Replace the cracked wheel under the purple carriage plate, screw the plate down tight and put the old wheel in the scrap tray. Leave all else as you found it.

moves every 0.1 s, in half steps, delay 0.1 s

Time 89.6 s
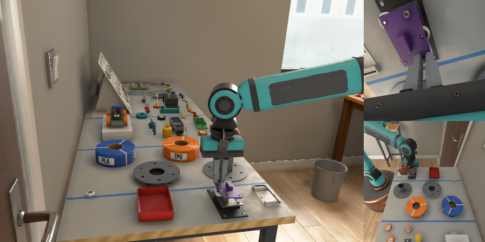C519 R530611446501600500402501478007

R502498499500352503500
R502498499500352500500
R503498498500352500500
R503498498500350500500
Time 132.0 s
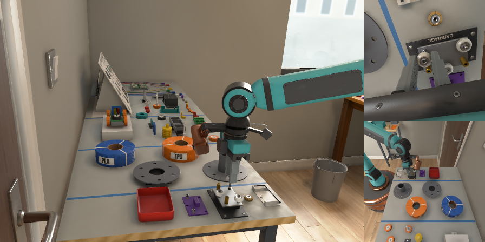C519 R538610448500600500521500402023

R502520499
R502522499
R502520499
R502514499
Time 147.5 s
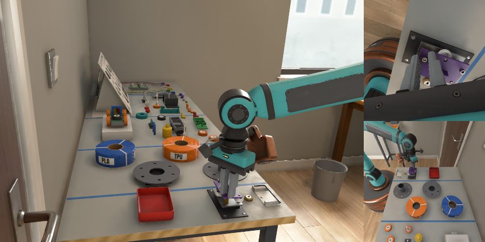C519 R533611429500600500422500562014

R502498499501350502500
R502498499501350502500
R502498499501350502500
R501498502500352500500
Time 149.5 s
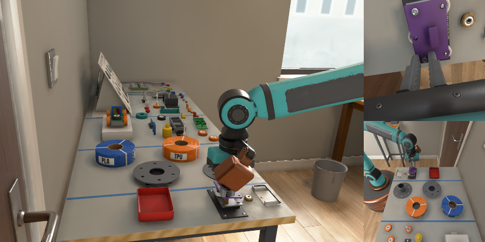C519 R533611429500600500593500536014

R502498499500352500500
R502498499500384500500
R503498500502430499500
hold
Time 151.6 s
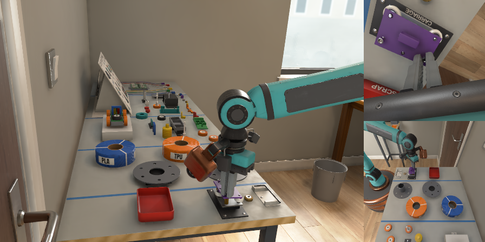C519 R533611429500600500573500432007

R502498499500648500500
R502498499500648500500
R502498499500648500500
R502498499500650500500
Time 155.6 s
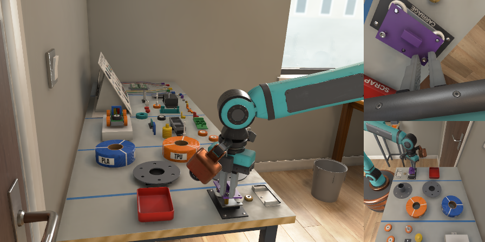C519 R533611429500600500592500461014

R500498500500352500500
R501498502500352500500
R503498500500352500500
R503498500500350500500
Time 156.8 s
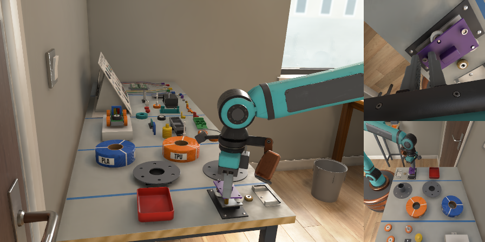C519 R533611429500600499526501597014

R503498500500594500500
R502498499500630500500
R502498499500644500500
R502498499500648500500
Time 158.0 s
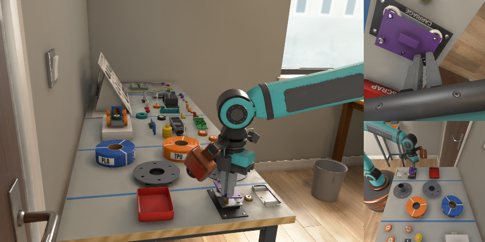C519 R533611429501600500573499432007

R502498499500648500500
R502498499500648500500
R502498499500650500500
R502498499500650500500
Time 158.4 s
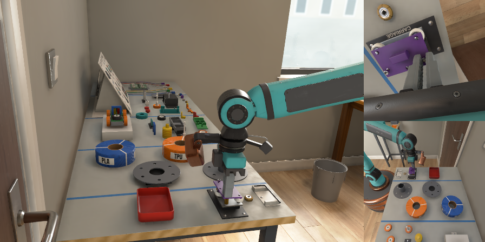C519 R533611429500600499498499400007

R502498499500650500500
R502498499500648500500
R502498499502648499500
R502498499502648499500
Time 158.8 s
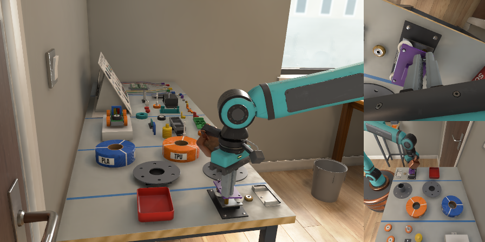C519 R533611429500600499431499427007

R502498499500650500500
R502498499500650500500
R502500499500650500500
R502500499499648498500
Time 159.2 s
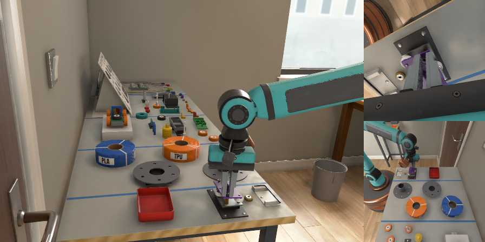C519 R533611429500600500401499513007

R502500499499648498500
R502500499497648500500
R502500499498642501500
R502500499500604500500
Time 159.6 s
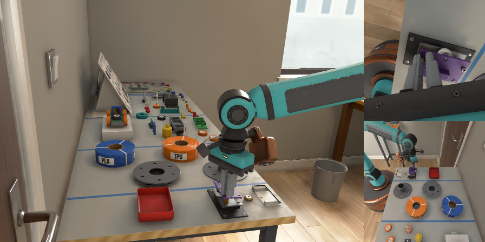C519 R533611429500600500443500582007

R502500499500550500510
R502498499500476500507
R502498499500414500500
R502498499500374500500
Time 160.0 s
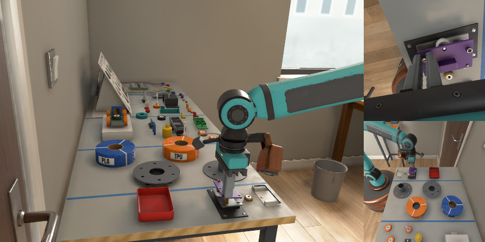C519 R533611429500600500478500598007

R502498499500358500500
R502498499500352500500
R503498500500352500500
R503498500500350500500
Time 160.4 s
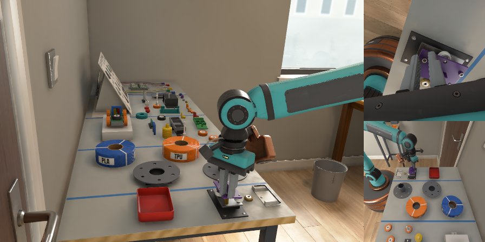C519 R533611429500600500418500558014

R503498500500350500500
R502498499500350500500
R502498499500352500500
R502498499500352500500
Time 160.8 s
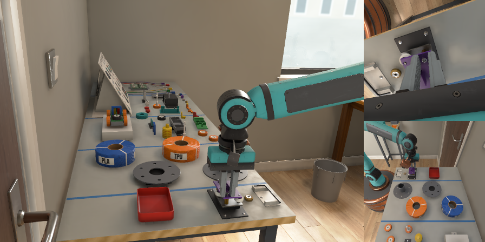C519 R533611429500600500403500478014

R503496500500352500500
R503496500500350500500
R502496499498350501500
R502498499498350501500
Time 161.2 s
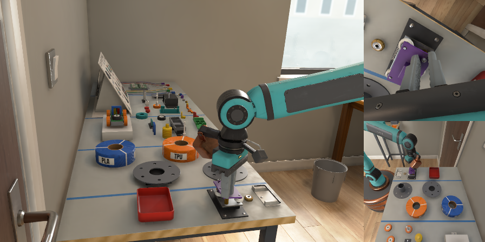C519 R533611429501600500442501418014

R500498500498352501500
R501498502500352500500
R501498502500352500500
R503498500500352500500
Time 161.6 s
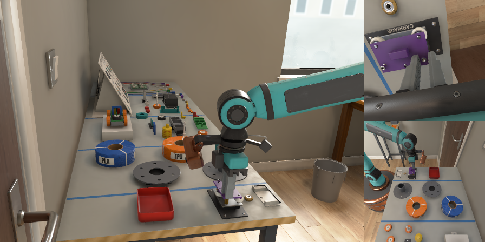C519 R533611429500600500522500402014

R502498499498352501500
R502496499498350501500
R502496499500350500500
R503498500500350500500
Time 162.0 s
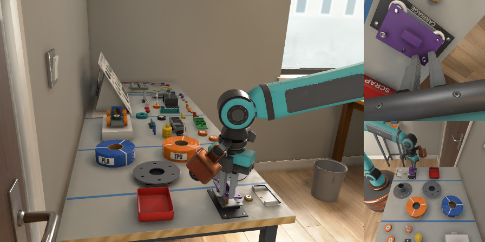C519 R533611429500600500592500460014

R503498500500352500500
R503498500499352498500
R502496499500352500500
R502498499500350500500
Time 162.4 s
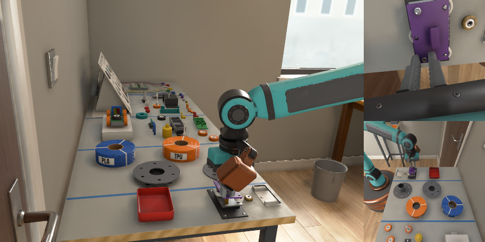C519 R533611429500600500591500542014

R502498499500358500500
R502498499502398499500
R500498500502442499500
hold
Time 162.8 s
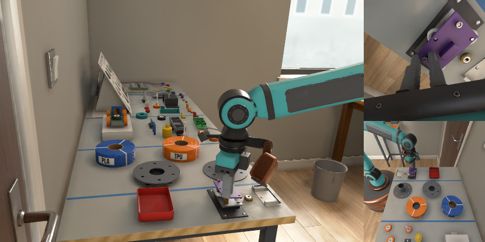C519 R533611429500600500536500593014

R503498500500494500500
hold
hold
R502498499500548500486
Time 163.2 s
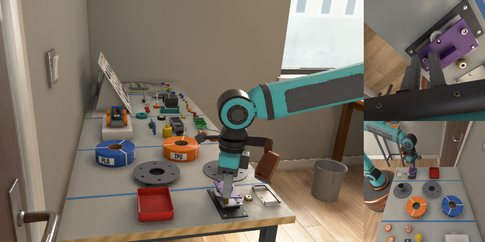C519 R533611429500600500526500597014

R500498500500594500500
R500498500500630500500
R500498500500644500500
R500498500500648500500
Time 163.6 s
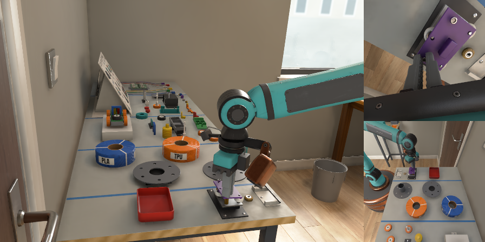C519 R533611429500600500561500579007

R500498500501650502500
R502498499501650502500
R502498499501648502500
R502498499500648503500
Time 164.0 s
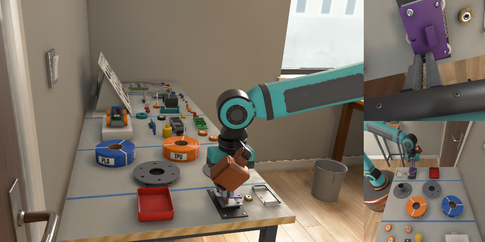C519 R533611429501600500600499508007

R502498499501648502500
R502498499501650502500
R502498499501650502500
R502498499501650502500
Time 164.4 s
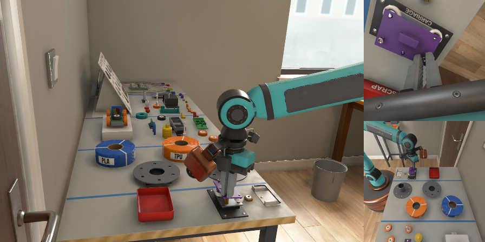C519 R533611429501600500573500431007

R502498499500648500500
R502498499500648500500
R502498499500648500500
R502498499500650500500
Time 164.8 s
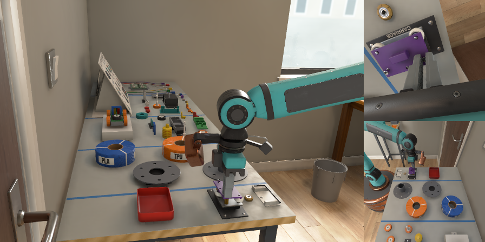C519 R533611429500600500508500400007

R502498499500650500500
R502498499500648500500
R502498499500648500500
R502498499500648500500
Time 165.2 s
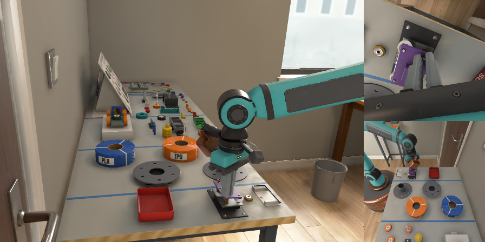C519 R533611429500600500424500435007

R502498499500650500500
R502498499500650500500
R502498499500650500500
R502498499500648500500
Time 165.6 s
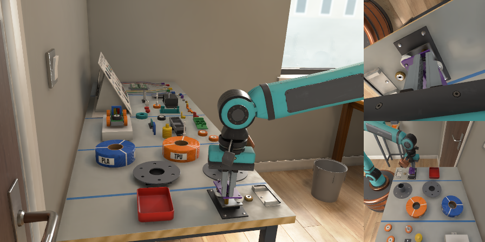C519 R533611429500600500400500502007

R502498499500648500500
R502498499500648500500
R502498499500642500500
R502498499498602501500
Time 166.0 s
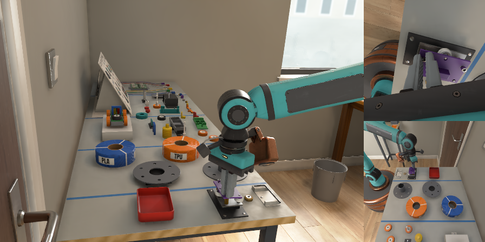C519 R533611429500600501443499582007

R502498499498550501510
R502498499498476501507
R502498499500416500500
R502498499500374500500
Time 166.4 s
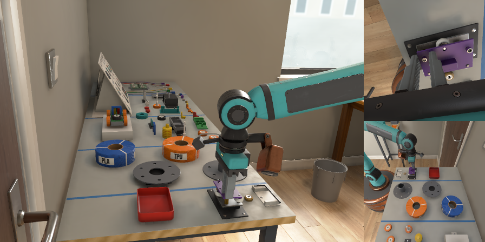C519 R533611429500600500478500598014

R502498499500358500500
R502498499500352500500
R502498499500352500500
R502498499500350500500
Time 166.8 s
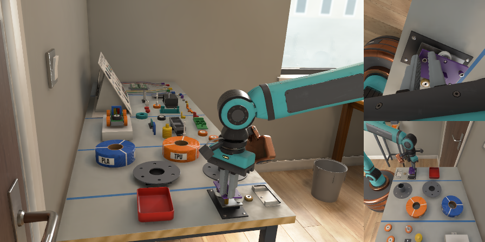C519 R533611429500600500419500558014

R503496500500350500500
R503496500500350500500
R503496500500352500500
R500498500500352500500
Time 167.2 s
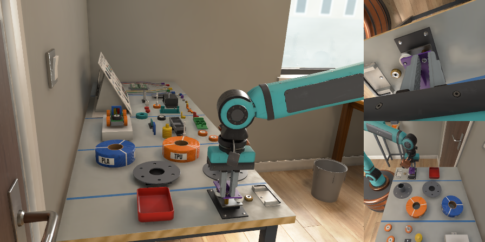C519 R533611429500600500402500478014

R500498500500352500500
R502498499498350501500
R503498500498350501500
R503498500498350501500
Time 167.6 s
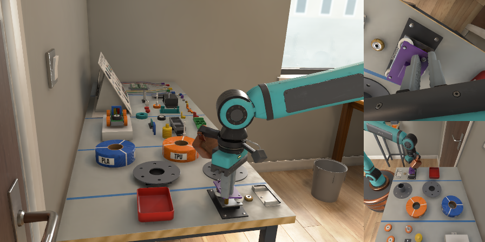C519 R533611429501600500451500413014

R503498500500352503500
R502498499500352503500
R502496499500352500500
R502496499500352500500
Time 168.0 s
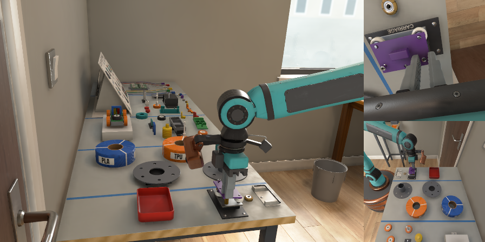C519 R533611429500600500532500405014

R500498500500350500500
R503498500500350500500
R503498500500350500500
R503496500500352500500
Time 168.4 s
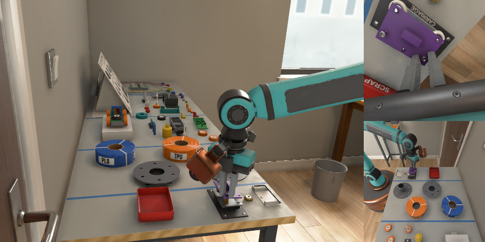C519 R533611429500600500592500460014

R502496499500352500500
R500498500500352500500
R500498500500350500500
R501498502499350498500
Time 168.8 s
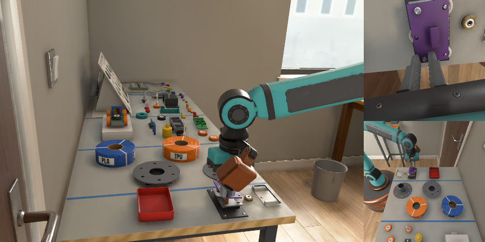C519 R533611429500600500591500542014

R503498500500358500500
R503498500500398500500
hold
R502498499502478499500
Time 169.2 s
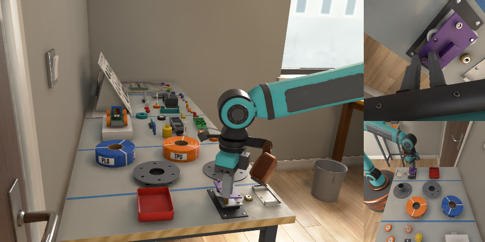C519 R533611429500600500536501593014

hold
hold
hold
R503496500500548500486
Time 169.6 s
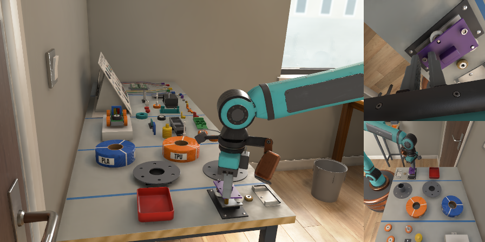C519 R533611429500600500526500597014

R503496500500594500500
R502498499500630500500
R502498499498644501500
R502498499498648501500
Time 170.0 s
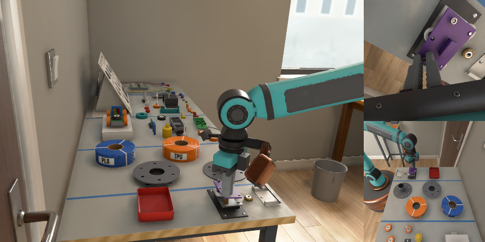C519 R533611429500600500561499579007

R502498499498648501500
R502498499500648500500
R502498499500648500500
R502498499501650502500
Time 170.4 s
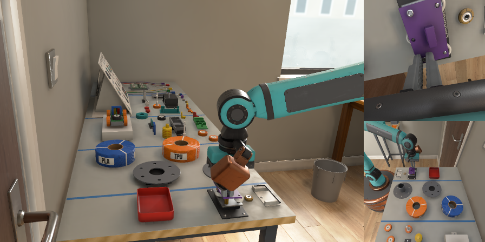C519 R533611429500600500600500508007

R502498499501650502500
R502498499501650502500
R502498499500648500500
R502498499500648500500
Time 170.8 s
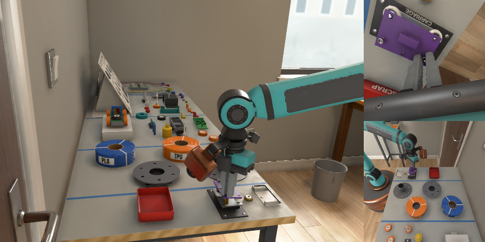C519 R533611429500600500573500431007

R502498499500648500500
R502498499500650500500
R502498499500650500500
R502498499500650500500
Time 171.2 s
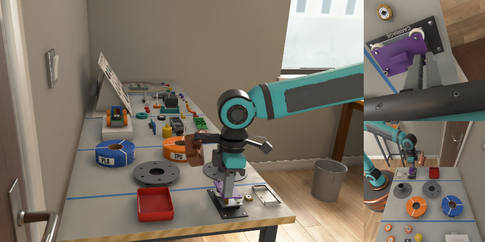C519 R533611429500600499498499400007

R502498499502648499500
R502498499502648499500
R502498499502648499500
R502498499500650500500
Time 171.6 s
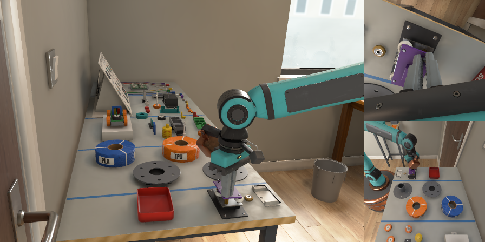C519 R533611429500600500424500435007

R502498499500650500500
R502498499500650500500
R502498499500648500500
R502498499500648500500
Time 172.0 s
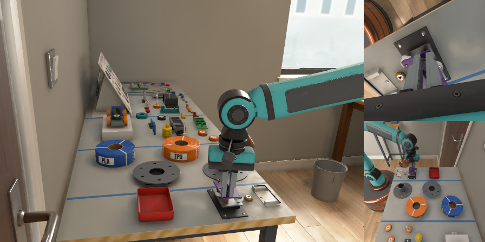C519 R533611429500600500401500513007

R502498499500648500500
R502498499500650500500
R502498499498642501500
R502498499498602501500
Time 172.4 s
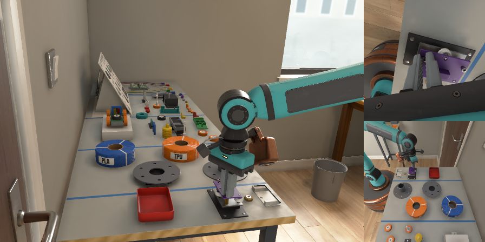C519 R533611429500600501443499582007

R502498499497550500510
R502498499497478500507
R502498499500418500500
R502498499500378500500
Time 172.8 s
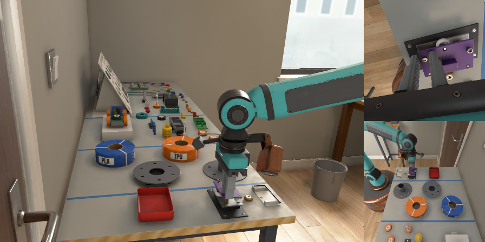C519 R533611429500600500479500598015

R502498499500360500500
R503498500500356500500
R503498500500356500500
R503496500500356500500
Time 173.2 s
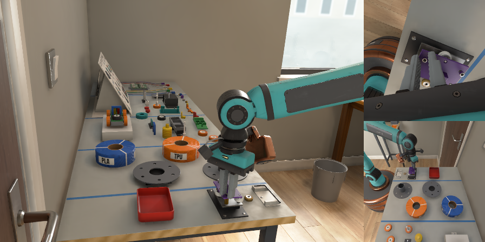C519 R533611429500600500426500567014

R502496499500354500500
R500498500501354502500
R502498499500354503500
R503498500498356501500
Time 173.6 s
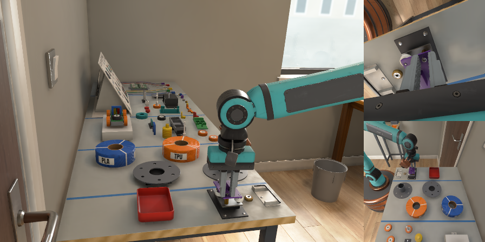C519 R533611429501600500402501482014

R503496500500356500500
R503496500500356500500
R502498499501354502500
R502498499498354501500
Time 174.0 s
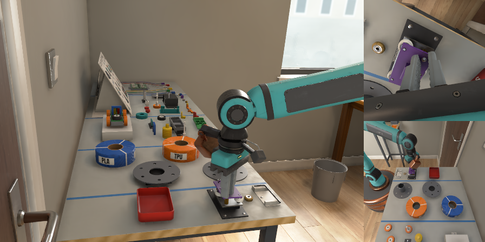C519 R533611429501600500445500416014

R502498499498354501500
R501498502500356500500
R501498502500364500500
R503496500500400500500
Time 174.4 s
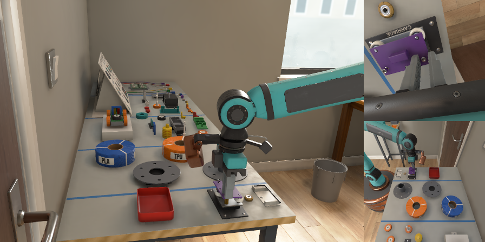C519 R533611429500600500524500403014

hold
hold
R502498499
hold
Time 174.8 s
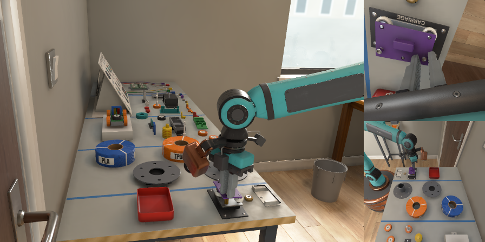C519 R533611429500600500562500422014

hold
R502498499500542500486
R502498499500584500500
R502498499500618500500
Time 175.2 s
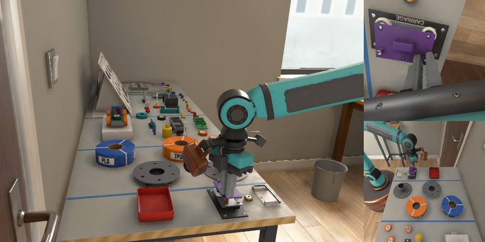C519 R533611429500600500554500416007

R502498499500630500500
R502498499500634500500
R502498499501634502500
R502498499501634502500
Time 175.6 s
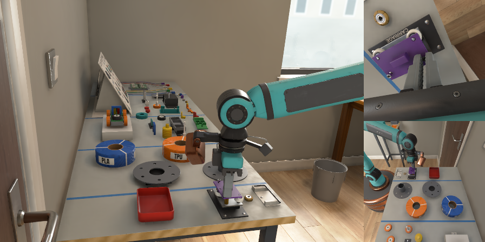C519 R533611429500600500486500401007

R502498499500634500500
R502498499500636500500
R502498499500636500500
R502498499500636500500
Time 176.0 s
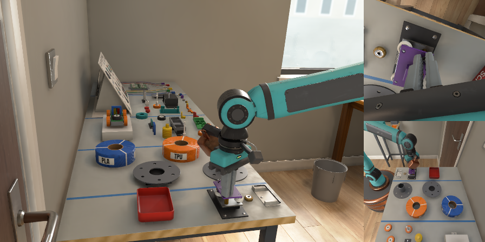C519 R533611429500600500422500437007

R502498499500634500500
R502498499500634500500
R502498499500634500500
R502498499500636500500
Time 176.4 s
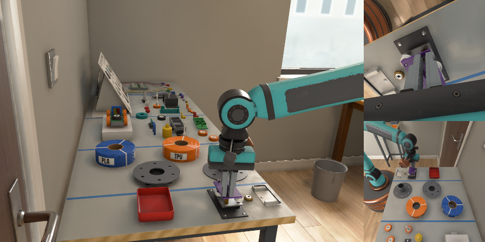C519 R533611429500600500400500508007

R502498499500636500500
R502498499500636500500
R502498499498628501500
R502498499498592501500
